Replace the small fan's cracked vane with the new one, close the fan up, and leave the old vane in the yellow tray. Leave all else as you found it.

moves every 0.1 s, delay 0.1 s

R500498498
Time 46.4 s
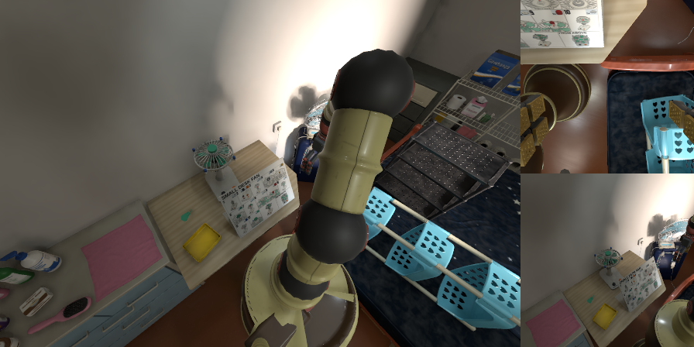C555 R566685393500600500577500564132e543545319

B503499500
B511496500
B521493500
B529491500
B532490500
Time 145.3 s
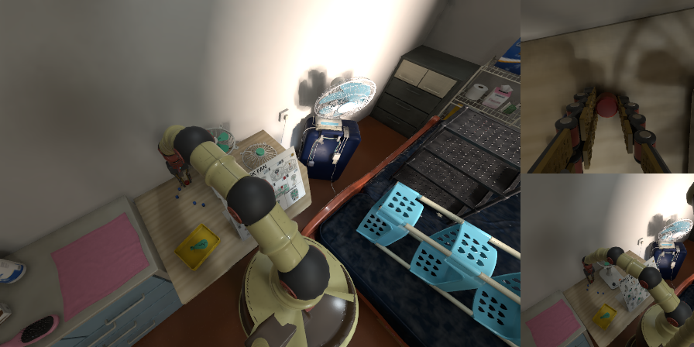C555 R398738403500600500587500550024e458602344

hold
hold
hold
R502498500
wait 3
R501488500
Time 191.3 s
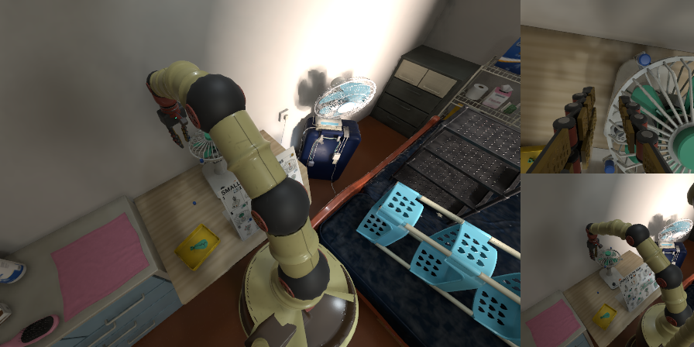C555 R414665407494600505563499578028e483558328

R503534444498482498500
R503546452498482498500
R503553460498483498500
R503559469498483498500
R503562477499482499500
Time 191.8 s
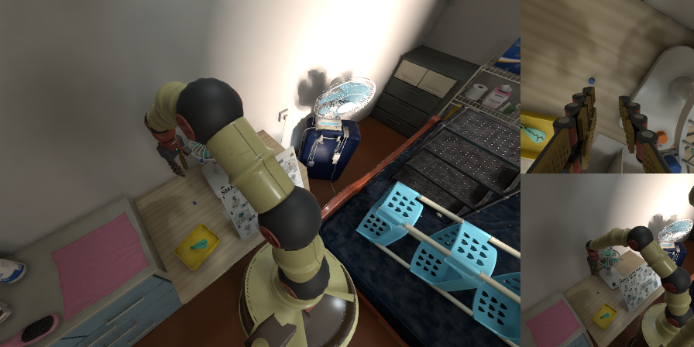C555 R415684381497600502536499593028e481556319

R502564483499482499500
R502564488500483499500
R502561493500484499500
R502554496500486499500
R501539499500490500500
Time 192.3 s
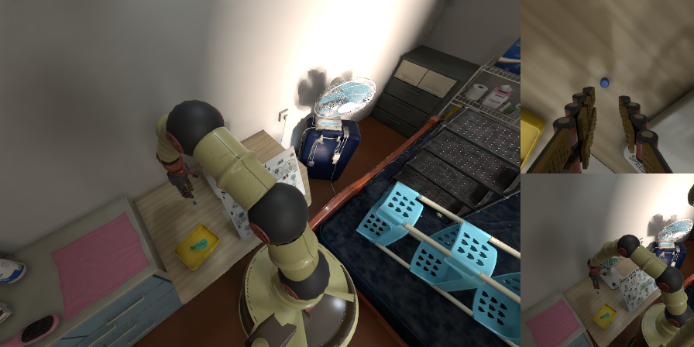C555 R416717372500600500506500600028e470570325

R501525499500494501500
R501510500501498501500
hold
hold
hold
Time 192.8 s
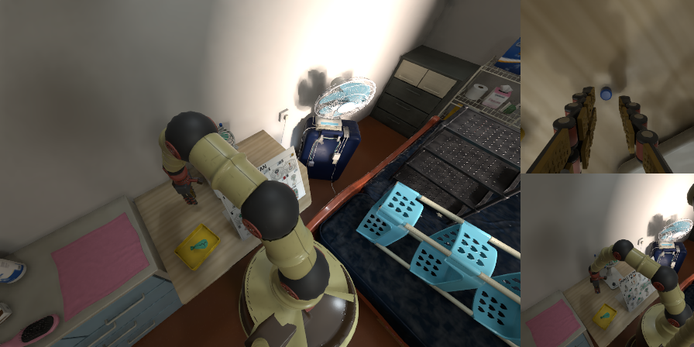C555 R416730371500600500496500600028e466578328

R501499500
hold
R500503500
R499510499
R499516499
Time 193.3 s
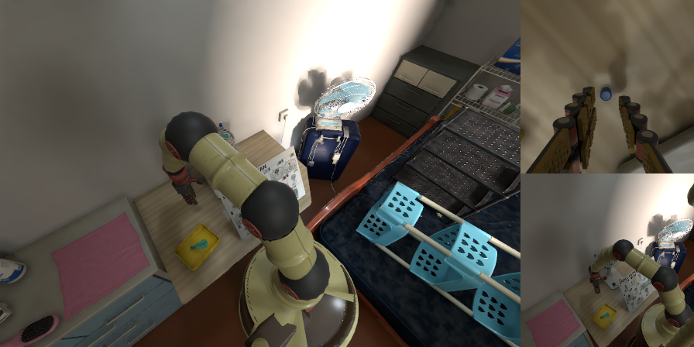C555 R415730372500600500496500600028e466578328

R499517499
R501513500500500500472
R501507500
R502502500
hold
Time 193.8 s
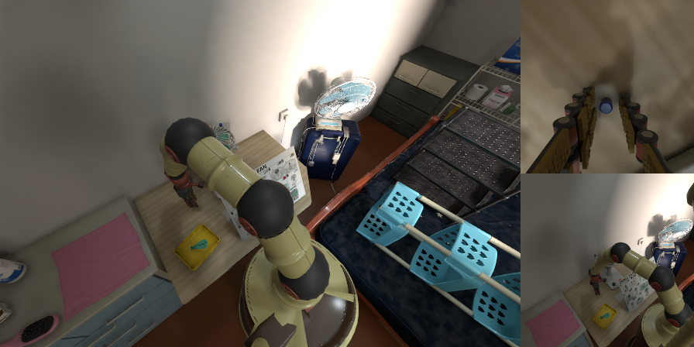C555 R415738371501600500496500600028e463584330

hold
hold
hold
hold
hold
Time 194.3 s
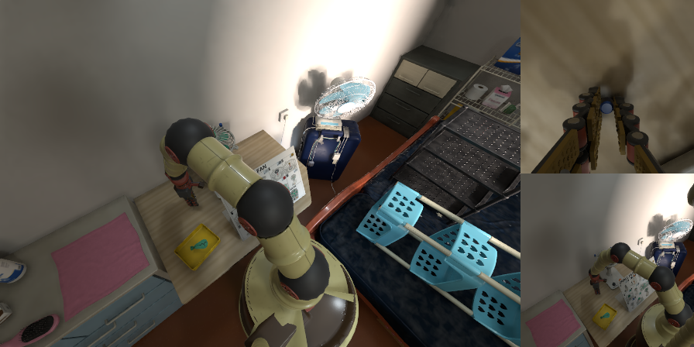C555 R415738371500600500496500600014e463584330

R501489500
R501478500500499500500
R501460500500497501500
R502448499500496500500
R501437499500496500500
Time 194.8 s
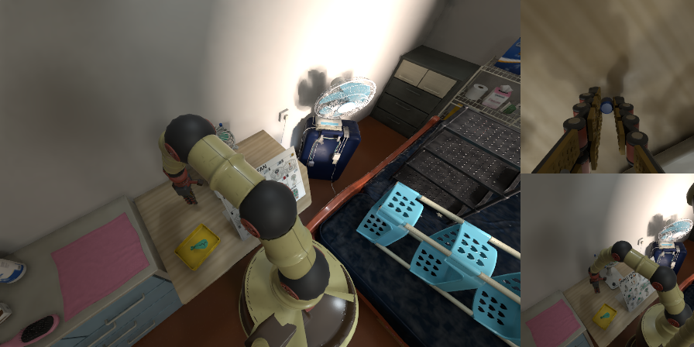C555 R415730371500600500494500600013e466578327

R501433499499495499500
R502431500499495499500
R504430501499495499500
R508431505499495500500
R514432509499495500500
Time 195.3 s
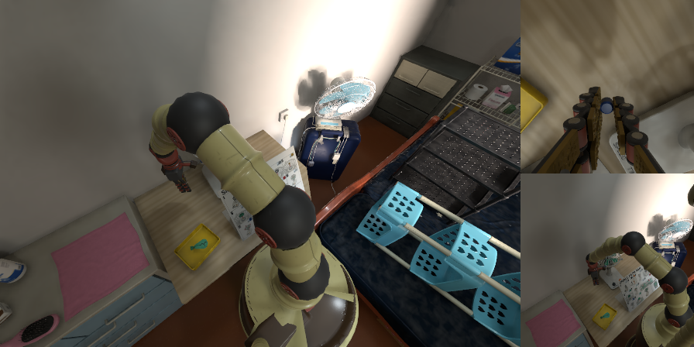C555 R415698371500600501486499599013e477560318

R523438516499495499500
R532444523500495499500
R541455530500495499500
R547464535500495499500
R552475538500495499500
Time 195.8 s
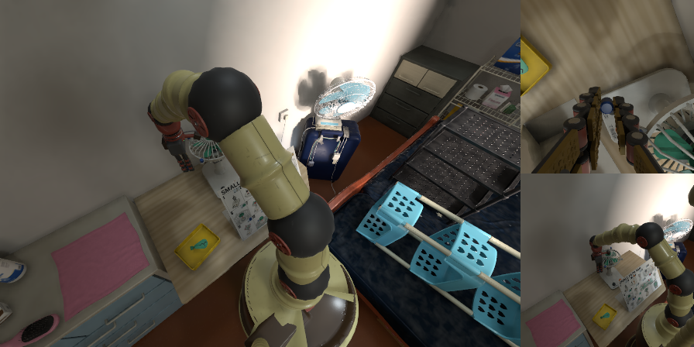C555 R427669381499600501477499597013e491547314

R554483540500495499500
R556491540500495499500
R556495541500495499500
R556499540500495499500
R553502539501495499500
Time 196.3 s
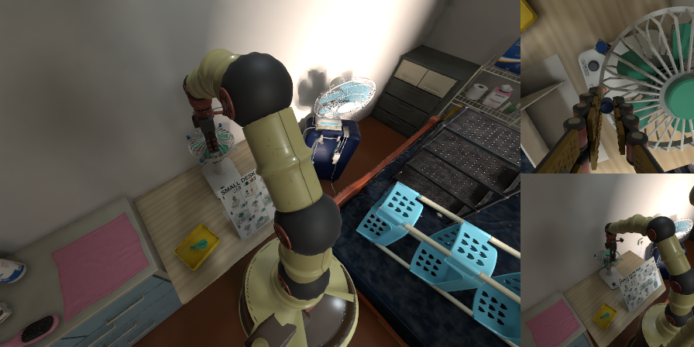C555 R453661401499600499468500595013e502545319

R544508532501496499500
R532513523501497500500
R518517512501498499500
R507516504
R500510499
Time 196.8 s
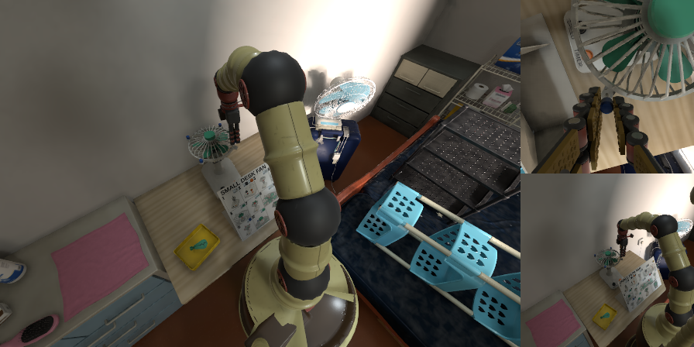C555 R472667415499600499462500593013e507549327

hold
hold
hold
R501499499
R501501499
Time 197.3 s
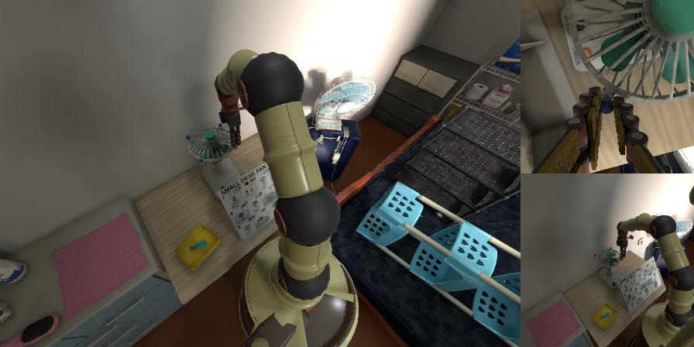C555 R472669415500600500462500592013e507550328

R500502498
R500503498
R500503499
R500503499
R500502499
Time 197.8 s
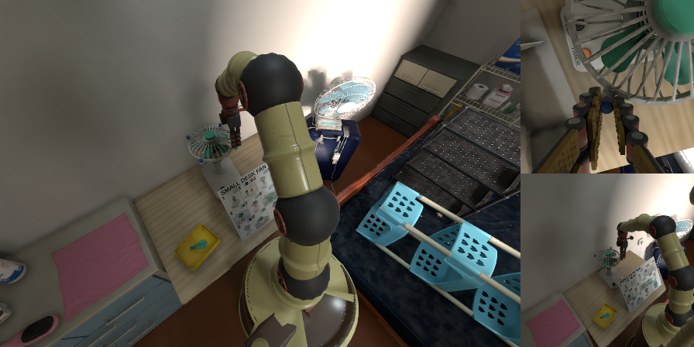C555 R472671415500600500462500592013e507550329

R500502498
R501503499
R501503499
R501502499
R501502499
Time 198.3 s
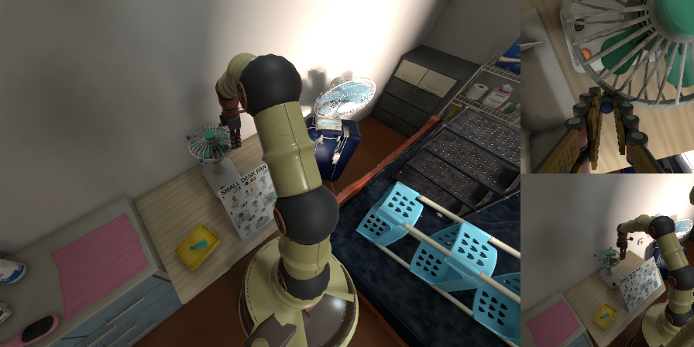C555 R472673415500600500462500592013e506551330

R501503499
R501504499
R501506499500500500511
R501504499
R501501500
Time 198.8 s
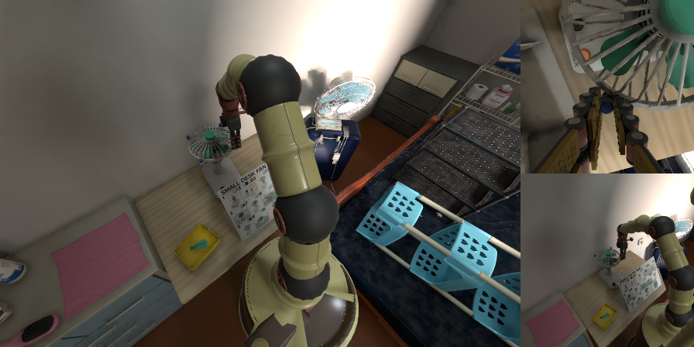C555 R472674415500600500462500593013e506552331

R502498500
R502498499
hold
R501498498
hold
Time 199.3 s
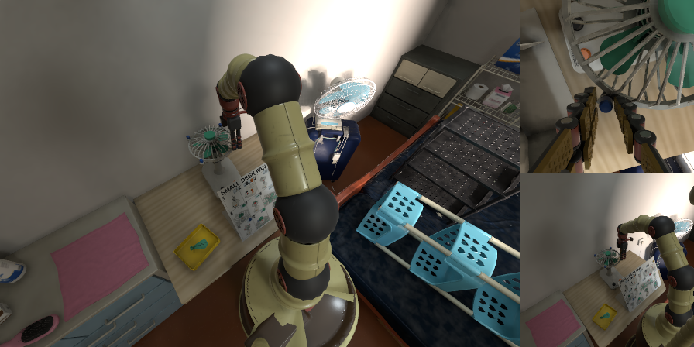C555 R472674415500600500462500592024e506551330

hold
hold
hold
R499498499
hold
hold
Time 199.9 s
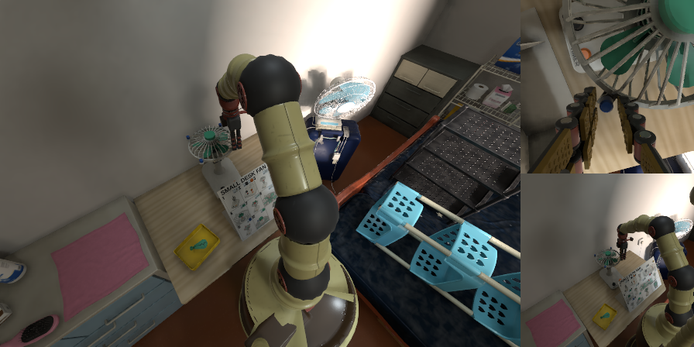C555 R472674415500600500462500592024e506551330

hold
R500491498500500500540
R500481498500501500540
R500467498500510500540
R498458497500520500540
R491449495500529500540
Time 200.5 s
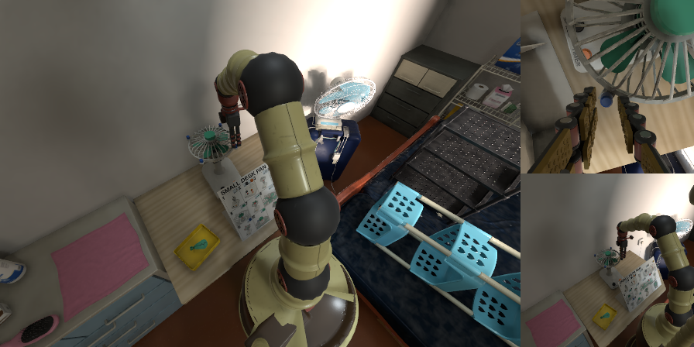C555 R472668414500600500467500594027e507549327

R484447493500533500540
R479452491500532500538
R478461491500528500500
R482472493499520500500
R488481495499513500500
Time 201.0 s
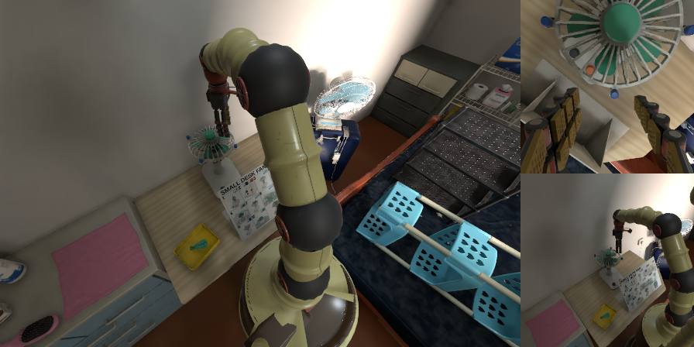C555 R464644412500600501518499598069e507543320

R495491497499507500500
hold
R502499499500500501500
R501498499
hold
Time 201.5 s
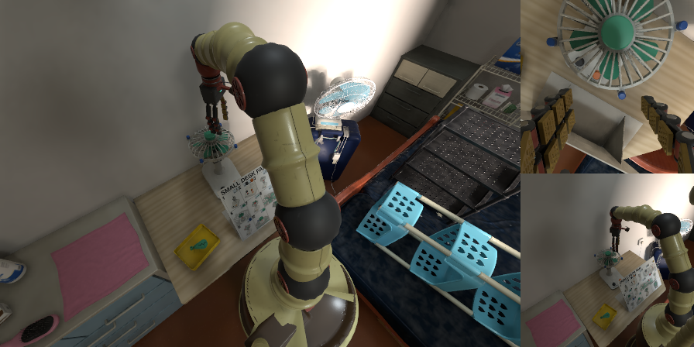C555 R460640411500600500530500595080e506543319

hold
hold
hold
hold
hold
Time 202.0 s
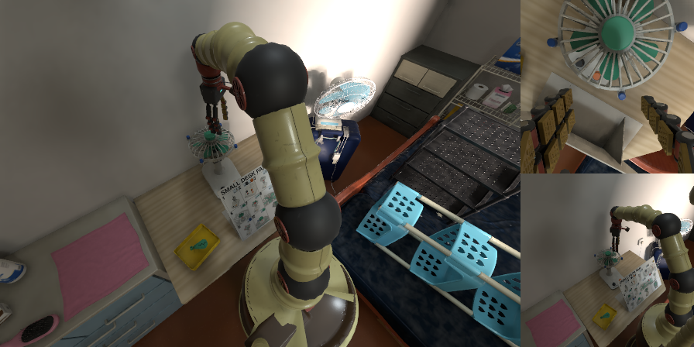C555 R460640411500600500530500595080e506543319

hold
hold
hold
hold
hold
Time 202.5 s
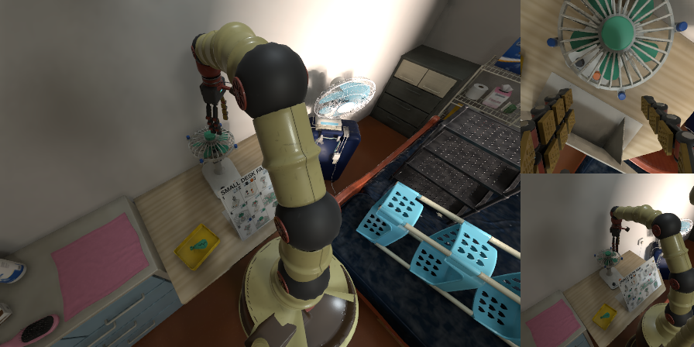C555 R460640411500600500530500595080e506543319

done
